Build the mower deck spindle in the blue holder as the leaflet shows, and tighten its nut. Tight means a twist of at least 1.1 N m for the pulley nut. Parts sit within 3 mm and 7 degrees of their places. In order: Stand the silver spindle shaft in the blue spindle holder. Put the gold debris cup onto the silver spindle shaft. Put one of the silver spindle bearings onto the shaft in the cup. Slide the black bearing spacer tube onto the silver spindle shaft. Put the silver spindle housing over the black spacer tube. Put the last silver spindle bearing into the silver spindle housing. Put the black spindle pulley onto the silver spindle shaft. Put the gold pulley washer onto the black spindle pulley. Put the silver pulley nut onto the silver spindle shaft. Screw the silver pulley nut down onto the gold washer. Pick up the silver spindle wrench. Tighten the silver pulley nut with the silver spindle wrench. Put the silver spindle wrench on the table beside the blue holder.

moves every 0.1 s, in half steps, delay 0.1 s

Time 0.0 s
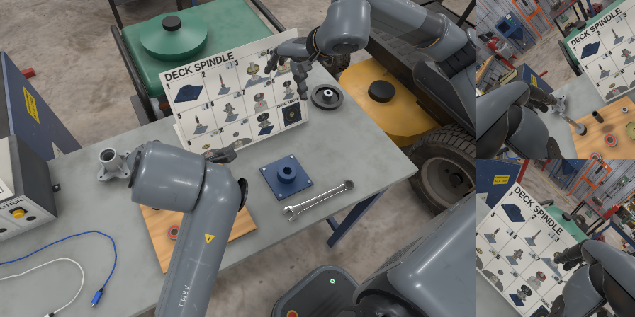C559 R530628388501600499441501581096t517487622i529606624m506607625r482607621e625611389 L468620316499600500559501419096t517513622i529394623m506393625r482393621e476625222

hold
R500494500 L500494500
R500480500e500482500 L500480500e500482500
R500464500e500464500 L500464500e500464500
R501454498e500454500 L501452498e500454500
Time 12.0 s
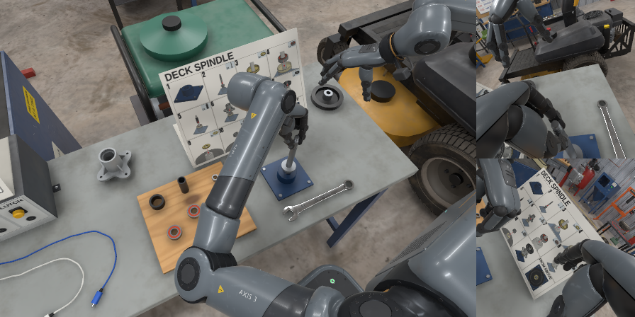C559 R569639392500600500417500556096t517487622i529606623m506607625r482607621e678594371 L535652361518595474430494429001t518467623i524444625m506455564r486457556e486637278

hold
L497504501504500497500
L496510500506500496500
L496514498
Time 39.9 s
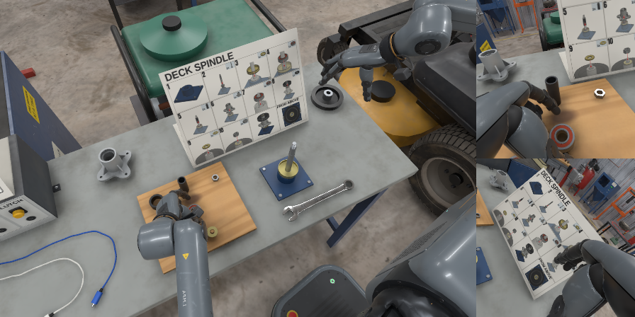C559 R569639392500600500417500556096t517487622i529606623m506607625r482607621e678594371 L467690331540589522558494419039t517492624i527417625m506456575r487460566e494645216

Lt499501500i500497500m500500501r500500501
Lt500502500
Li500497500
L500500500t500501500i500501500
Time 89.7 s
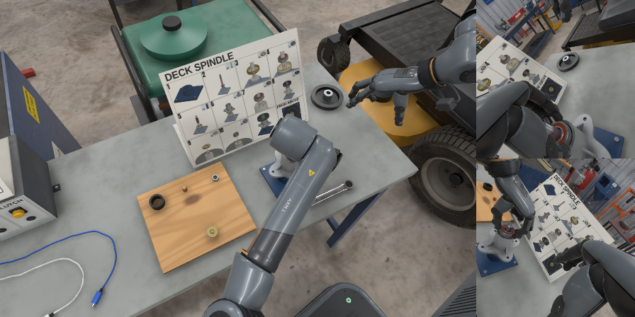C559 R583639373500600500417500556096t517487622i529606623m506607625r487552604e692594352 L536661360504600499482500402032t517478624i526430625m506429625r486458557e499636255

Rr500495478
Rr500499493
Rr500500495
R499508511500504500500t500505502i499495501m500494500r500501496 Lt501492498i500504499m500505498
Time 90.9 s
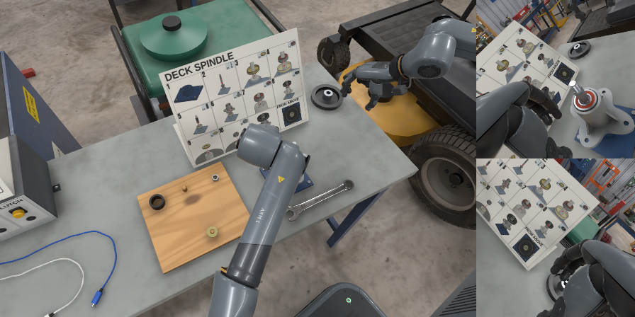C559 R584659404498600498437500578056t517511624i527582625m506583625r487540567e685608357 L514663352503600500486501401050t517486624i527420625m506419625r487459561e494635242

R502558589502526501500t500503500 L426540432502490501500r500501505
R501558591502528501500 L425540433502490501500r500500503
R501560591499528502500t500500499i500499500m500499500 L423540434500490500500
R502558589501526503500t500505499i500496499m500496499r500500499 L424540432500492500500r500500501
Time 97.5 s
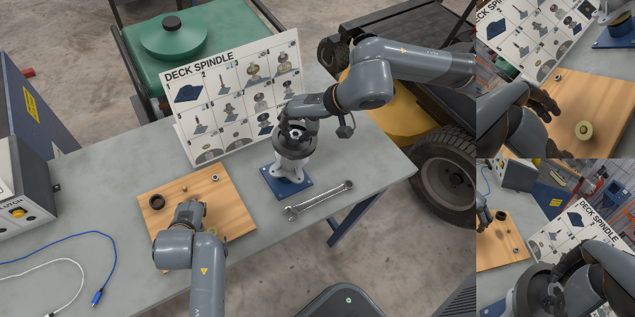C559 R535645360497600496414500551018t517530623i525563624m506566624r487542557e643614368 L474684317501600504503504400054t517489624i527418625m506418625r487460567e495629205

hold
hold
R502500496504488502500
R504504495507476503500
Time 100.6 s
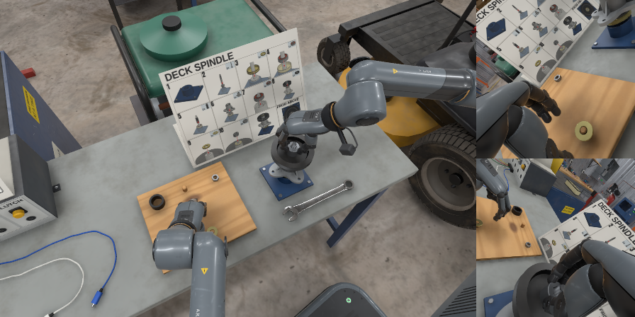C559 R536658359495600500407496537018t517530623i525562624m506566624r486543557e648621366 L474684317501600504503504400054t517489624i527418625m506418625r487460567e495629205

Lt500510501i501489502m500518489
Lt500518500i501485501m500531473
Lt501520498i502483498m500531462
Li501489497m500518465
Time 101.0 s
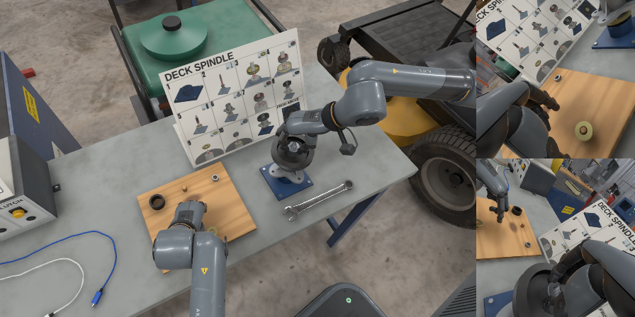C559 R536658359495600500407496537018t517530623i525562624m506566624r486543557e648621366 L474684317501600504503504400062t516503624i528403626m506445604r487460567e495629205

hold
Lt500503499i500497499
Lm500500497
R501500498t501520493i500492497m500487494 Lt500498500i500501500
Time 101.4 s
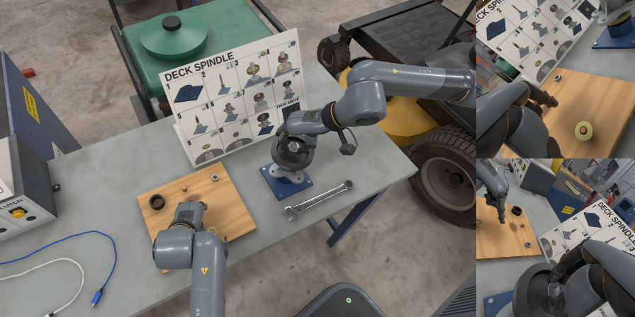C559 R536658359495600500407496537018t517530623i525562624m506566624r486543557e648621366 L474684317501600504503504400070t517513622i529396624m506456576r487460567e495629205

Rt500507498i500497499m500495498 Lt500492502i499509501
Rt500499500i500501500m500501500 Lt500488502i499511501
Rt500499500i500501500m500501500 Lt500486499i499511497
Rt500499500i500502500m500502500 Lt500488495i499510493
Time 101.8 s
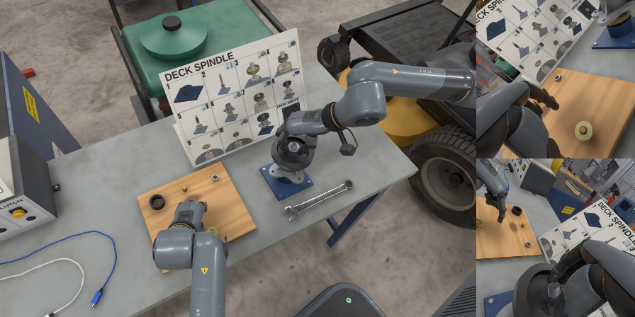C559 R536658359495600500407495537022t517527623i525564624m506568625r486543557e648621366 L474684317501600504503504400051t517500624i528409625m506456575r487460567e495629205

Rt500498500i500502500m500502500 Lt500490489i500511487
Rt500494500i501506500m500505500r500499502 Lt500489486i499511487
Rt500490500i501511501m500509500r500499505 Lt500491492i500505496
Rm500506500r500498506 Lt500497500i500502500m500500499r500500499
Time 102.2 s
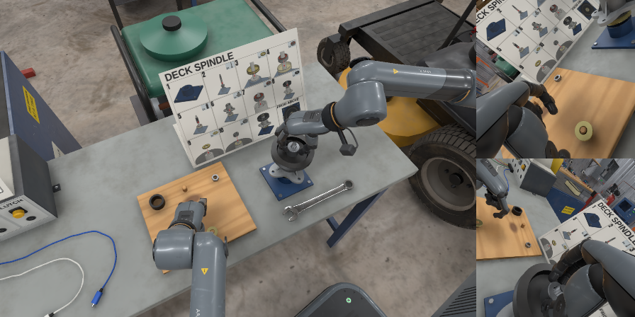C559 R536658359495600500407495537031t517523623i526569624m506572625r487542558e648621366 L474684317501600504503504400030t518487611i527423611m506456575r487460567e495629205

Rm500503500r500498506 Lt500500498i500500498m500500499r500499500
Ri500502500r500499505 Lt500499497i500502497m500500501
Lm500500501r500500501
Ri500501500 Li500502499
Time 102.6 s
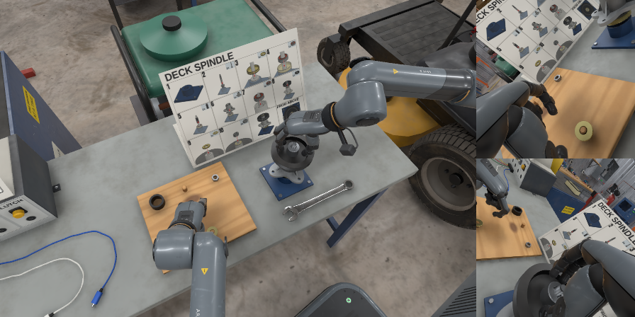C559 R536658359495600500407495537043t517517623i526576625m506577625r487540565e648621366 L474684317501600504503504400027t518484609i527424610m506456575r487459567e495629205

Rr500500501 Lt500494498i500506498m500500497r500500498
R502498505 Lt500499500i500501500m500500499r500500499
R510490525
R525480545 Lm500500501r500500501
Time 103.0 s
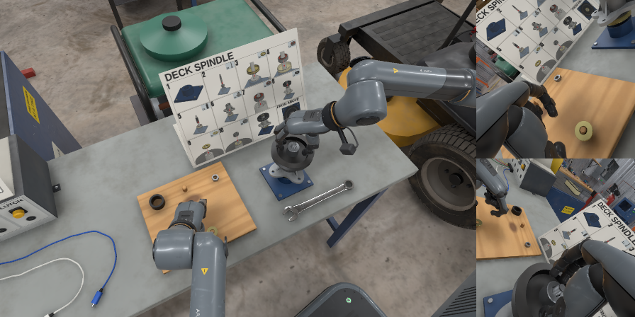C559 R536658360495600500407496537044t517517623i526577625m506577625r487540567e648621366 L474684317501600504503504400023t518481608i526427609m506456574r487460566e495629205

R549470550500506500500 Lt500501500i500499500m500500501
R572462543499512497500
R587458531499516497500e577470492
R592456522499518497500e582468486
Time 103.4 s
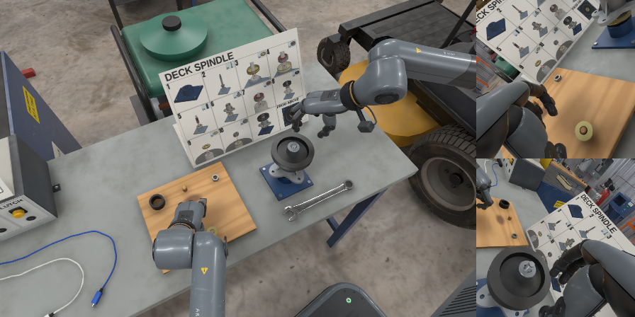C559 R548651370496600500410496543044t517517623i526577625m506577625r487540567e658616367 L474684317501600504503504400025t518483608i527425609m506456575r487459567e495629205

R594456521499520497500
R594454521500520496500
R594456521500518496500
R594456521499518497500
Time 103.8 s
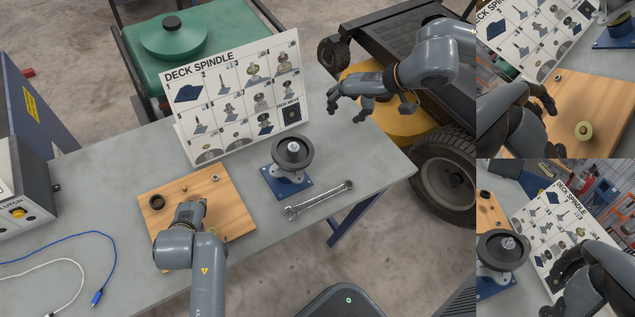C559 R569641374497600501417497556044t517517623i526577625m506577625r487540567e677606362 L474684317501600504503504400025t518483608i527425609m506456575r487459567e495629205

R592456520497520496500
R589458518497518496500
R571466514499514497500
R548476510499510497500
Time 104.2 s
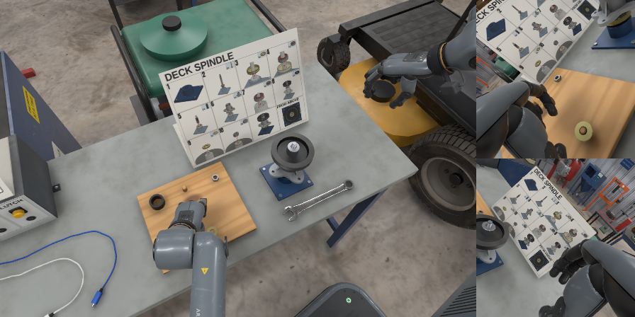C559 R589632379499600500425499566044t517517623i526577625m506577625r487540567e694590350 L474684317501600504503504400025t518483608i527425609m506456575r487459567e495629205

R526488506499506497500
R507496503
hold
hold
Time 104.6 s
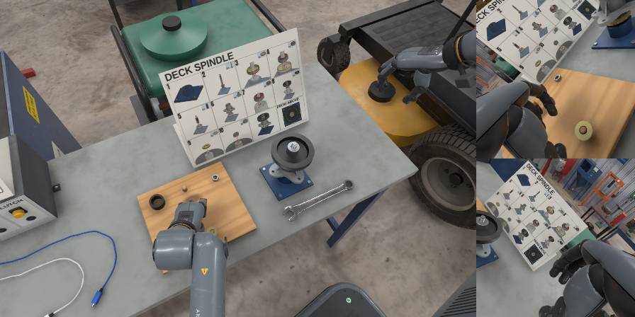C559 R593629379500600500428500569044t517517623i526577625m506577625r487540567e698579342 L474684317501600504503504400025t518483608i527425609m506456575r487459567e495629205

hold
hold
L517512497
L530524497501500503500
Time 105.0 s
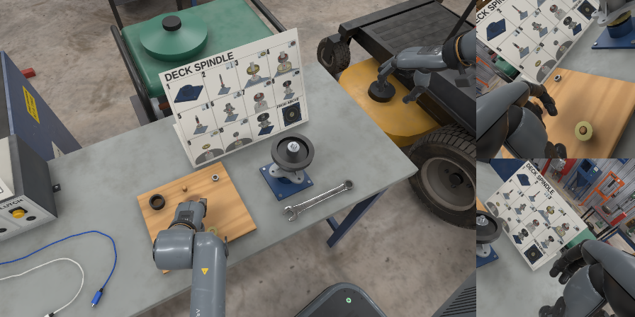C559 R593629380500600500428500569044t517517623i526577625m506577625r487540567e698580343 L474684317501600504503504400025t518483608i527425609m506456575r487459567e495629205

L533526496
L526524497
L516526499
L507524499
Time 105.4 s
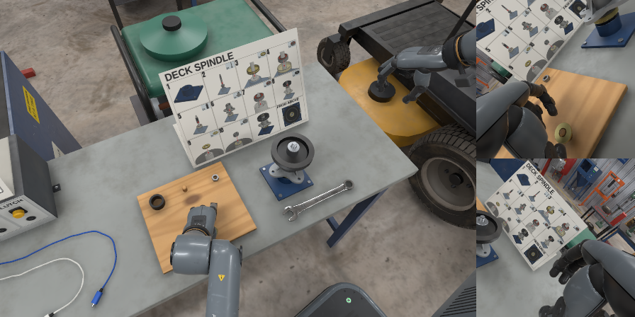C559 R593629380500600500428500569044t517517623i526577625m506577625r487540567e698580343 L481691316500600504503504400025t518483608i527425609m506456575r487459567e497633204

L501514498
hold
hold
hold
L500500500t500495500i500505500
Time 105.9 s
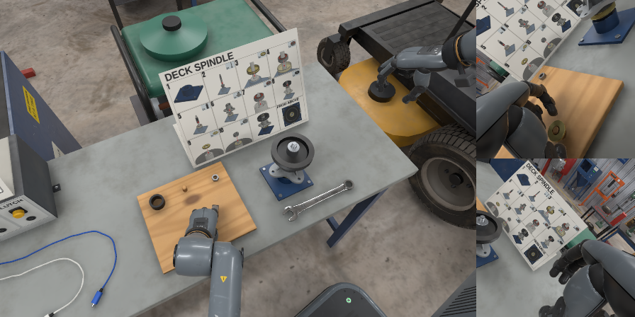C559 R593629380500600500428500569044t517517623i526577625m506577625r487540567e698580343 L481693316500600504503504400025t518483608i527425609m506456575r487459567e498634203

hold
Li500505500
Lt500498500i500505500
Lt500498500i500505500
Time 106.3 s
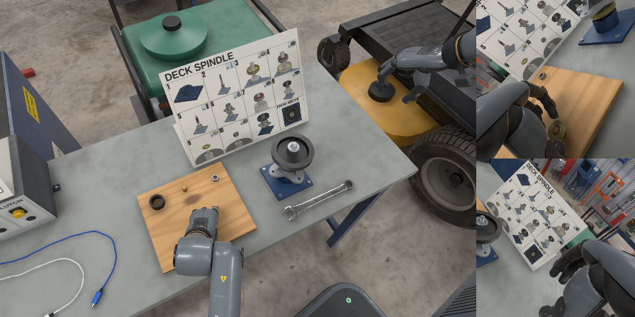C559 R593629380500600500428500569044t517517623i526577625m506577625r487540567e698580343 L481693316500600504503504400017t518478608i526432609m506456575r487459567e498634204

Lt500498500i500505500
Lt500497500i500505500
Lt500496500i500505500
Lt500500499i500502499
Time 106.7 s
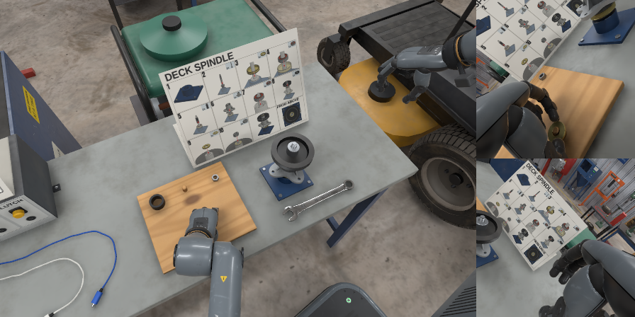C559 R593629380500600500428500569044t517517623i526577625m506577625r487540567e698580343 L481693316500600504503504400013t518476608i525436610m506456575r487459567e498634204

Lt500497498i500503497m500500498r500500498
Lt500496498i500504497m500500497r500500497
Li499506498m500500497r500500497
Li500506498m500500497r500500497
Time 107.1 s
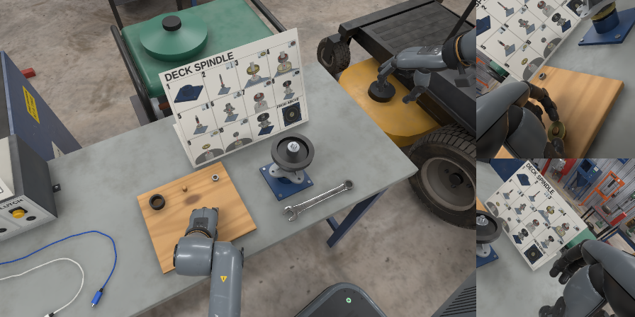C559 R593629380500600500428500569044t517517623i526577625m506577625r487540567e698580343 L481693316500600504503504400012t517475608i526435609m506456572r487459564e498634204

Lt501499499i500504498m500500497r500500497
Lm500500497
Lr500499499
Li500505498
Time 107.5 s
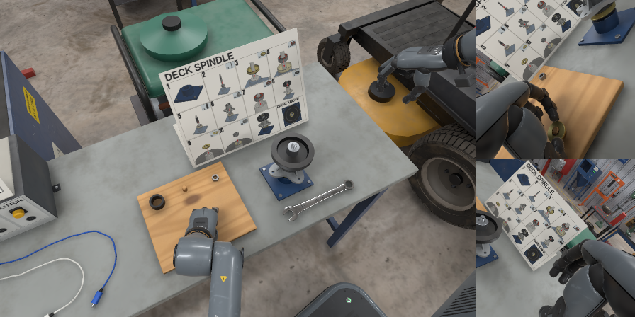C559 R593629380500600500428500569044t517517623i526577625m506577625r487540567e698580343 L481693316500600504503504400012t517475608i526435609m506456569r487459561e498634204

L500494500
L500484500
L503476504
L509472509
